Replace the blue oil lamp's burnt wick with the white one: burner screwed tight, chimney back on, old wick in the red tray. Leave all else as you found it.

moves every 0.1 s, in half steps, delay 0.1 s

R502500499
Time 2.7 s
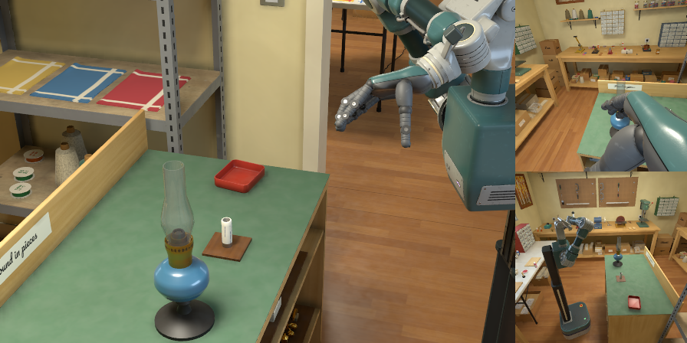C529 R549637538465573442409488540096t515488623i521606624m504606625r487607622l472604602e565600633

R502496499
R502484499e500486500
R504468499e500468500
R504456499e500458500
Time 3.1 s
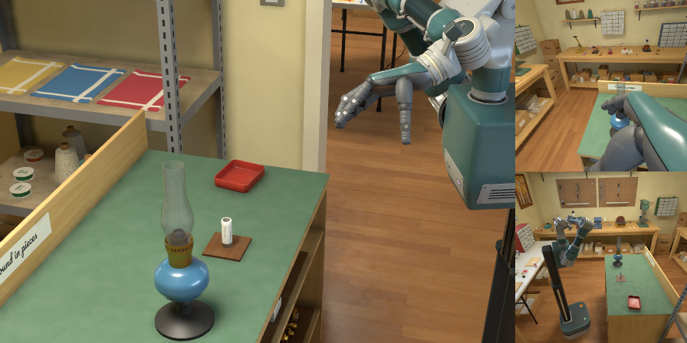C529 R549635537465573442409488540096t515488623i521606624m504606625r487607622l472604602e565599633

R504448499e501456502
R502450501e499458502
R502456501e498458501
R502458499e498458499
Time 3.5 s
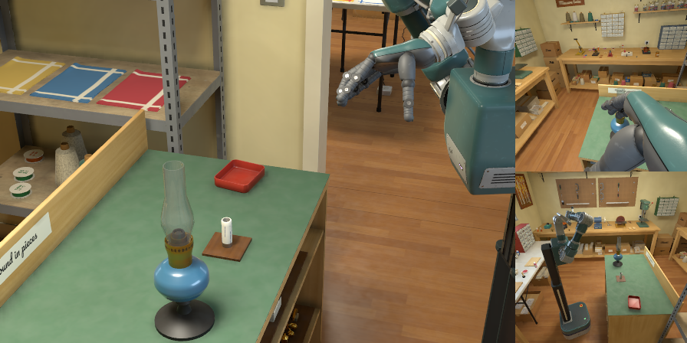C529 R549624538465573442409489540096t515488623i521606624m504606625r487607622l472604602e565590634

R502460499e500458500
R502460499e500460500
R502462499e500460500
R504460499e498460499
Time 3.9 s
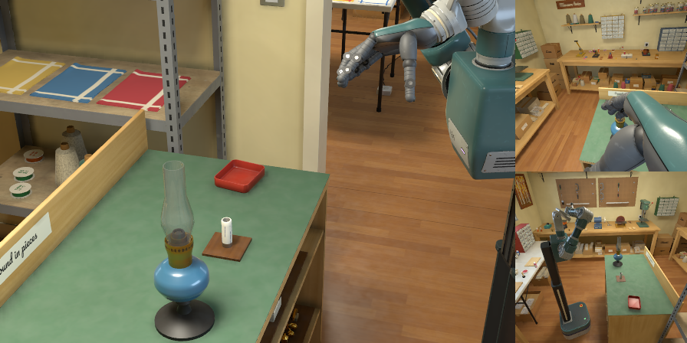C529 R549615538465573442409489540096t515488623i521606624m504606625r487607622l472604602e565581633

R504462499e498460499
R502472499e496462499
R502486499e496478499
hold
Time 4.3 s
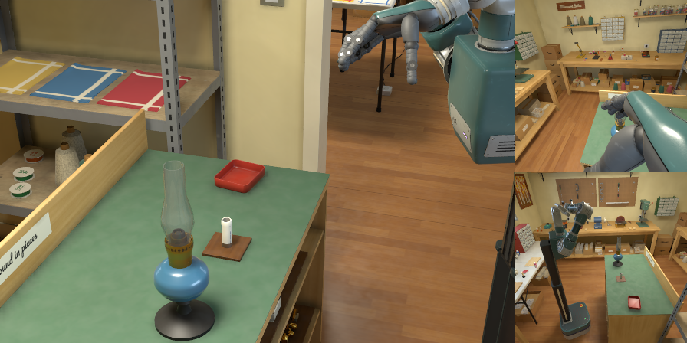C529 R549608538465573442409488540096t515488623i521606624m504606625r487607622l472604602e565572633

hold
hold
hold
B501502499
B505508493
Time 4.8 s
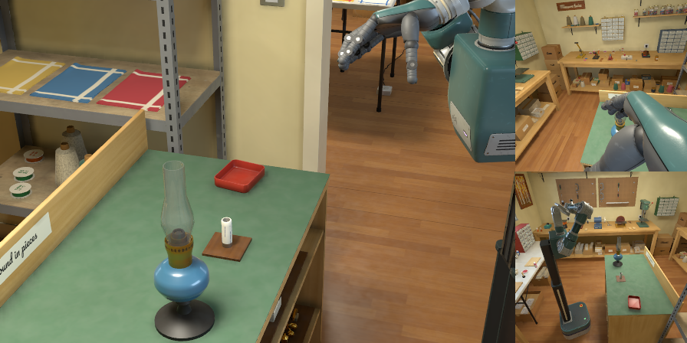C529 R549608537465573442409489539096t515488623i521606624m504606625r487607622l472604602e565571633

R502500499 B512518483
B520528473
B527537465
B533544458
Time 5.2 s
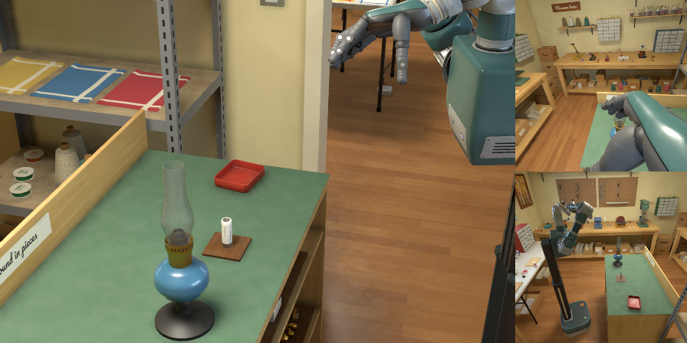C529 R543608535462573443411488544096t515488623i521606624m504606625r487607622l472604602e562571629

B536549453
B538551451
B538551451
B536549453
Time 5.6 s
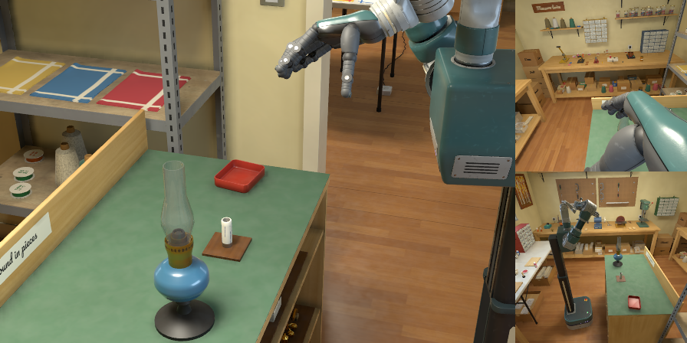C529 R519608526455573449418488555096t515488623i521606624m504606625r487607622l472604602e552571617

B533544456
B528538462
B522531470
B515522479
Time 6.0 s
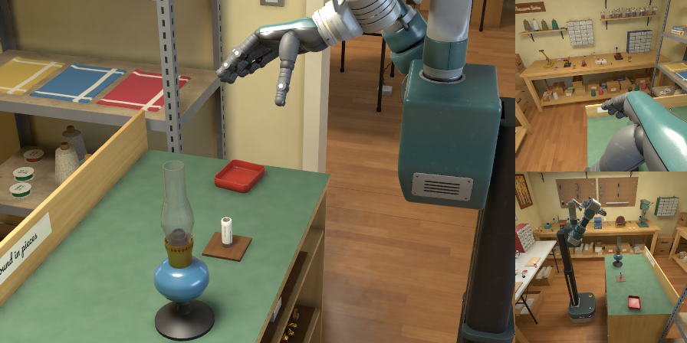C529 R495608520449574455426489566096t515488623i521606624m504606625r487607622l472604602e541571607

B508512489
hold
hold
hold
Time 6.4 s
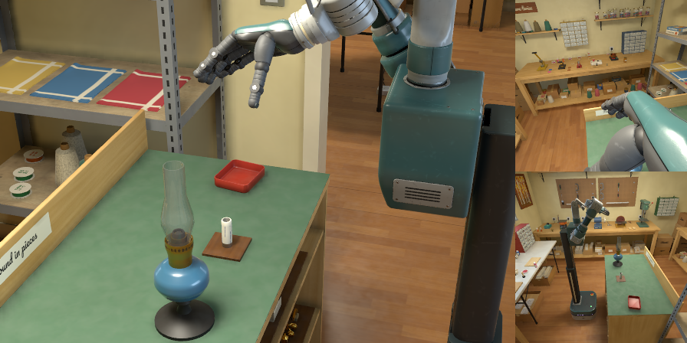C529 R489608520447573457428488569096t515488623i521606624m504606625r487607622l472604602e537571605

hold
hold
hold
hold
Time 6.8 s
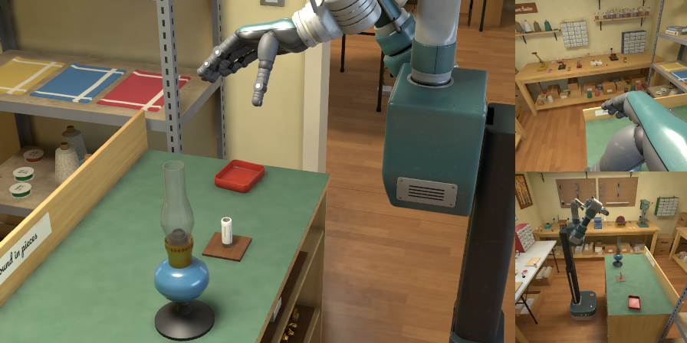C529 R489608521447573457428488569096t515488623i521606624m504606625r487607622l472604602e537571605

hold
hold
hold
hold
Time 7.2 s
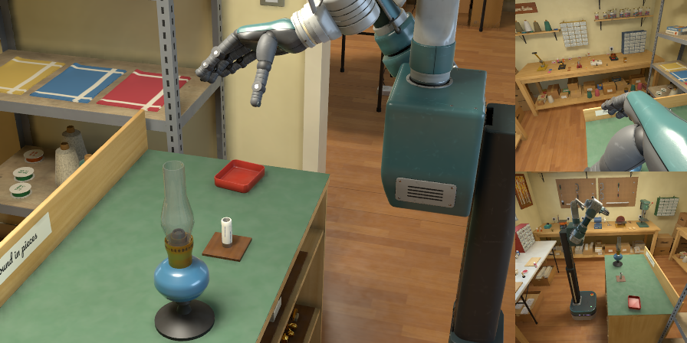C529 R489608520447573457428489569096t515488623i521606624m504606625r487607622l472604602e537571605

Ri501500500r500492501l500499501
Ri502500500m501500500r500462496l502480507
Rm502500500r502437471l505448498
Ri502500500m502500500r502447450l507438471
Rr502474452l505459452
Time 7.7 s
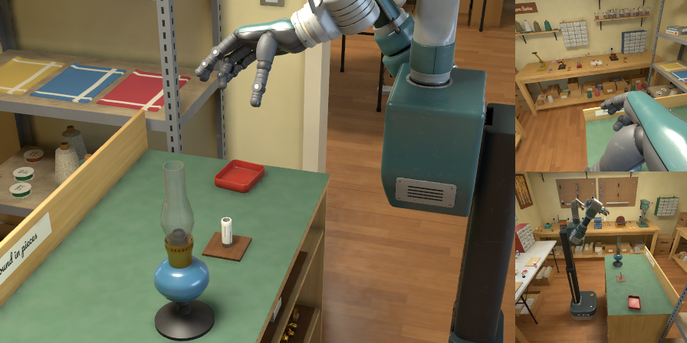C529 R489608520447573457428489569096t515488623i523605624m505606625r487565615l474579609e537571605

Rr501496473l502487464
Rl500500483
hold
Rr500500499l500501497
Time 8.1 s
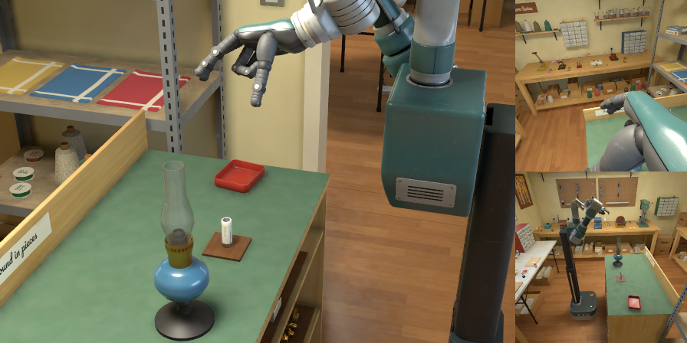C529 R489608520447573457428489569096t515488623i524605624m506606625r490540567l478538563e537571605

R506506496498498496500
R509514491495496490500e495504506
R513522487491492485500e493506511
R521528482488490477500e489510515
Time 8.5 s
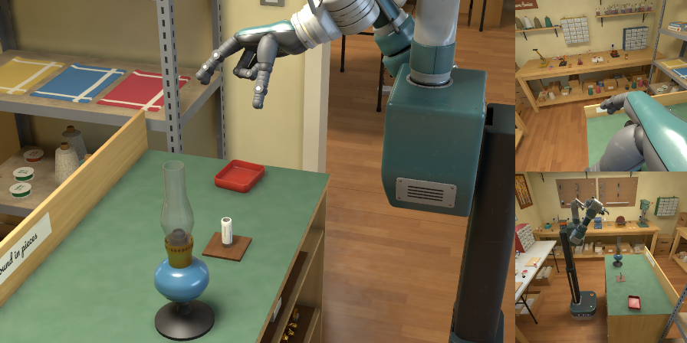C529 R490610519450574455427492568096t515488623i524605624m506606625r490540566l478539560e536572605

R530534477483486469500e485514517
R538538471477484464500e482518524
R547536466472482458500e478522526
R557532461468482450500e476526530
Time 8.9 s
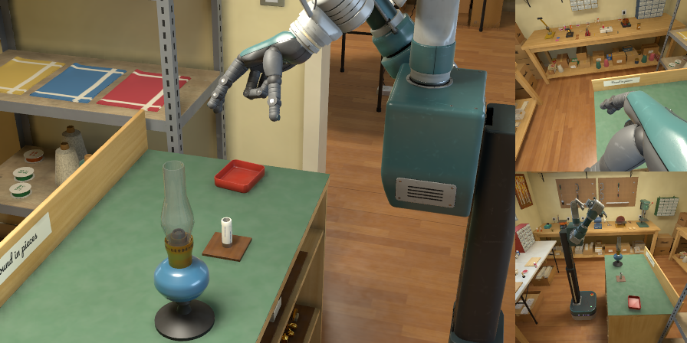C529 R496617514471576441422517560096t515488623i524605624m506606625r490540566l478539560e533574609

R567522458461482445500e475528534
R575506458455482441500e473534536
R579488457449484438500e473538540
R579468459444488432500e471544541
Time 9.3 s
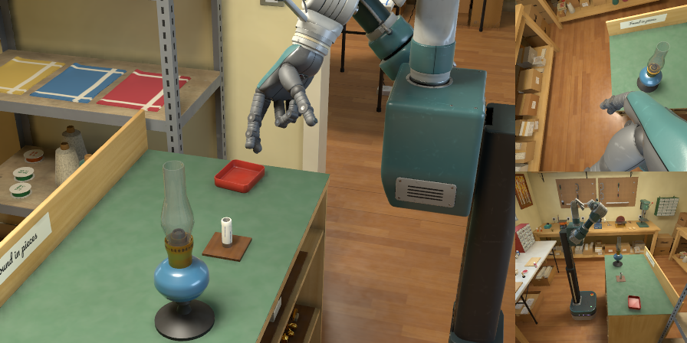C529 R511621505508559420430561538096t515488623i524605624m506606625r490540566l478539560e528580615

R571442464440492429500e471548542
R556420473436496425500e472552544
R535402485433502421500e474558546
R508390499433510419500e474562546
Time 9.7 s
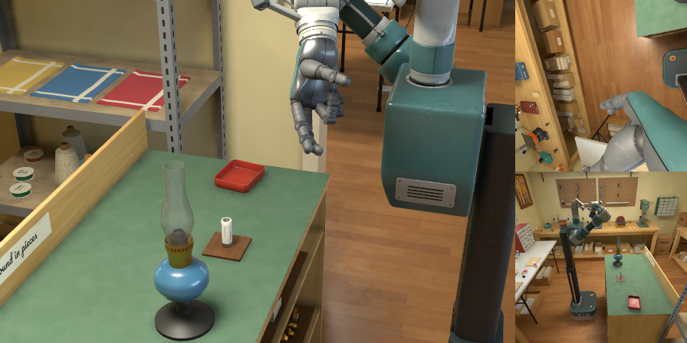C529 R526608497531507405471596498096t515488623i524605624m506606625r490540566l478539560e523589623

R475386514433516415500e476566546
R444390531435522413500e480568544
R412406547439528413500e484572544
R387432562444534410500
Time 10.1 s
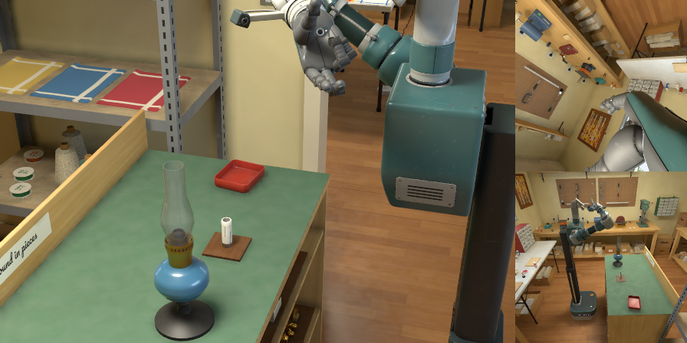C529 R521581500505448415526583451096t515488623i524605624m506606625r490540566l478539560e519601633

R369464571452538408500
R360498580458540407500e493574539
R360534584466542408500e497572536
R371572585476542410500e503566534
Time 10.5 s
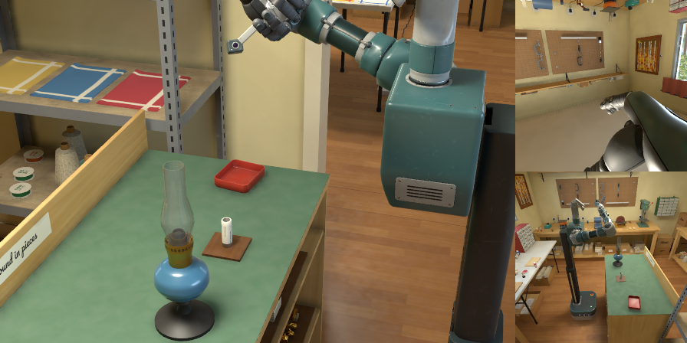C529 R491572518444438445547530417096t515488623i524605624m506606625r490540566l478539560e518616641

R387600586483540411500e507564532
R410622582489538415500e508564529
R434636576495534416500e510558525
R460642570501530420500e512552523
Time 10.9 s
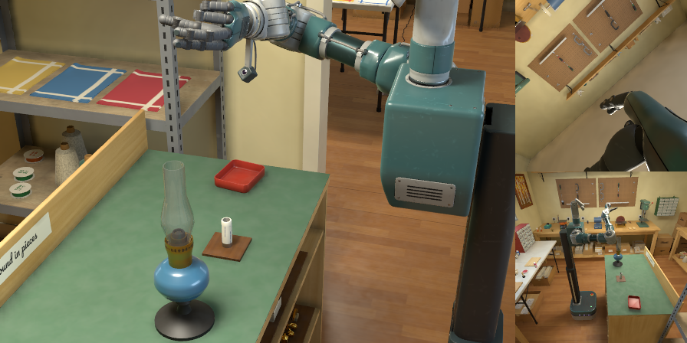C529 R464594538404484475527491404096t515488623i524605624m506606625r490540566l478539560e519629648

R485640563506524425500
R505634556508520431500e516542521
R520622549511516437500e511544513
R530608542511512443500e511536509
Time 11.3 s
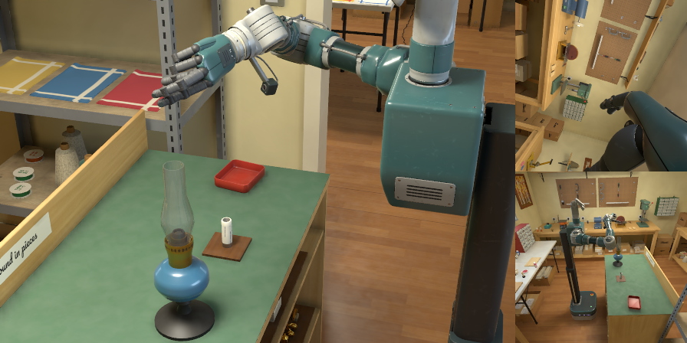C529 R460627554408539493501485401096t515488623i524605624m506606625r490540566l478539560e522639654

R535592537510510449500e513528511
R539576531511506457500e513528513
R538560525509504465500e511522509
R532546517508504471500e506514503
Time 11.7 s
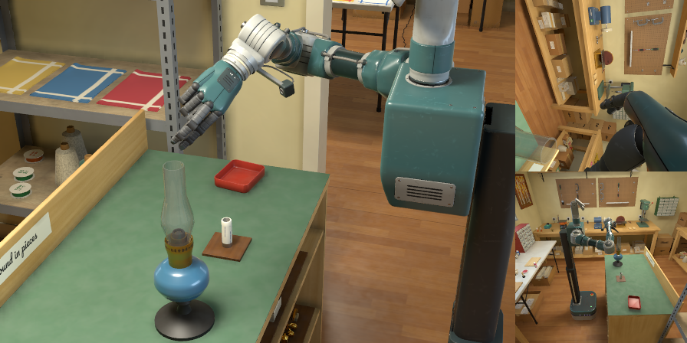C529 R467649563430571503490494401096t515488623i524605624m506606625r490540566l478539560e525647656

R525534510506502479500e504510502
R514518505505500488500
R508508501
hold
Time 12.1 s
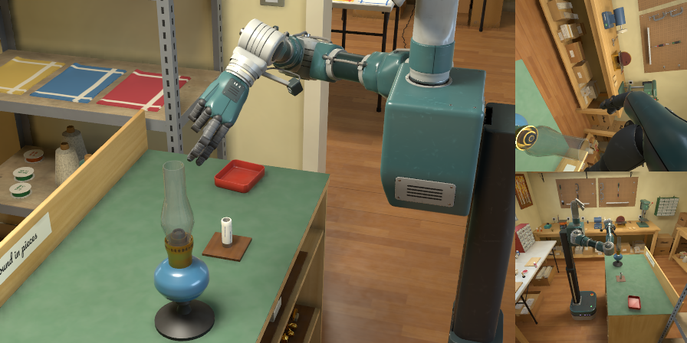C529 R473657567442581507488500401096t515488623i524605624m506606625r490540566l478539560e526649657

hold
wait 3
R503498494
hold
hold
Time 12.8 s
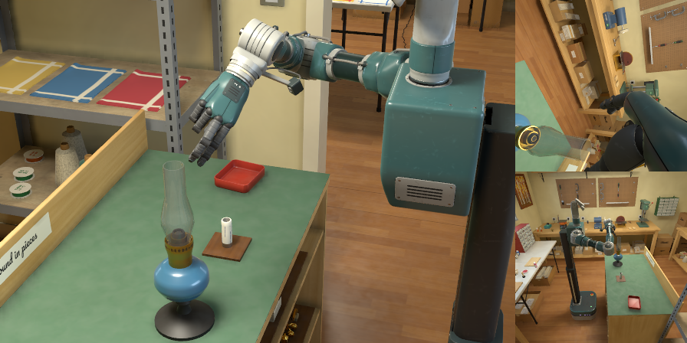C529 R473657567442581507488500401096t515488623i524605624m506606625r490540566l478539560e526649657

hold
R496504496t500504501i500493501m500496500
R490512497t500509501i500488501m500491500
R482524497t500511501i500486501m500488500
R476534498t500513500i500488500m500488500
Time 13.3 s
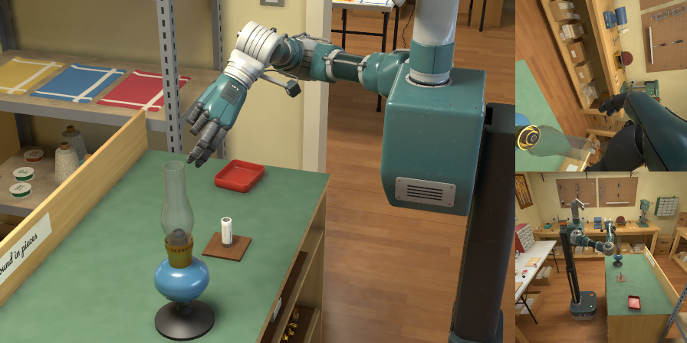C529 R472659567442581507488500401088t515494624i524595626m506600625r490540566l478539560e526650657

R470540498t500512500i500496500m500488500
R468542499t500505500i500496500m500495500
R468542499t500504500m500495500
R472540498t500505500m500499500r500500499l501500499
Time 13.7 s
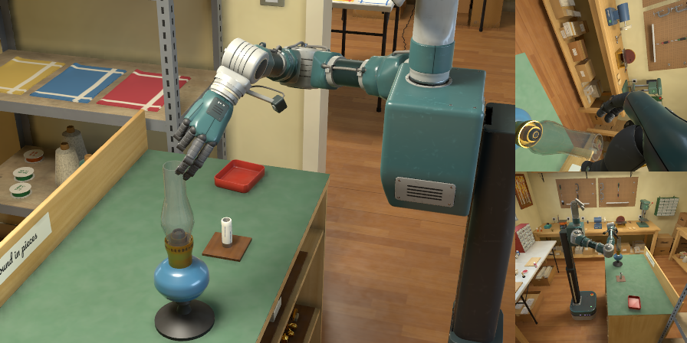C529 R465668567442581507488500401067t515506624i524587626m506588625r490540566l478539560e526655656

R478534500t500502500m500498500l501500500
R482528499t500504500i500498500m500498500l501500499
R488518499t500499500i500499500m500499500l500499500
R494510498l500499500
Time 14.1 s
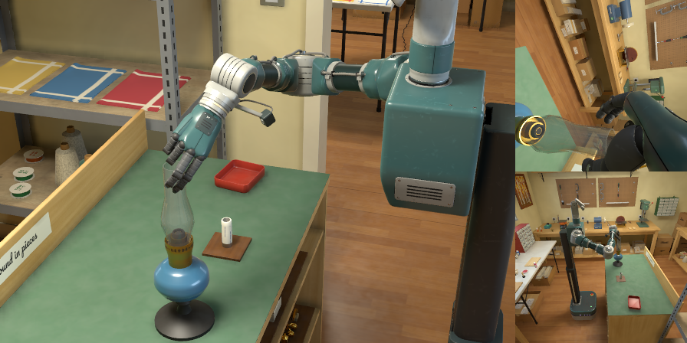C529 R460675568442581507488500401060t515510624i524585626m506585625r490540566l479539559e526659655

Rr500500501l500500501
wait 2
R502500496t500505500i500496500m500495500
Rl500500499
Rt500505500i500496500m500495500
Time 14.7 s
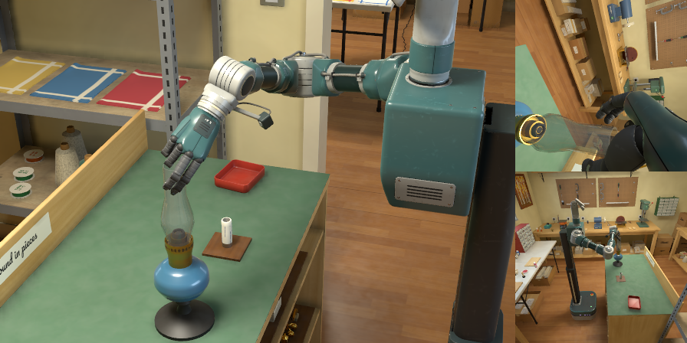C529 R459676568442581507488500401060t515509624i524584626m506584625r490540566l479539560e526660655

Rt500504500i500495500m500495500
Rt500504500i500495500m500495500
Rt500504500i500495500m500495500
Rt500504500i500494500m500495500
